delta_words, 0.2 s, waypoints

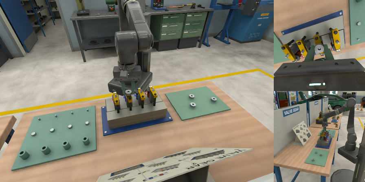R -44 397 487, 0 100 0, -100 0 -4, 29. Base. Camera 561, -1 63 78, 100 1 0

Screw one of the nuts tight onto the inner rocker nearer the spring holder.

R down 1 cw 4 close 29 B500500500
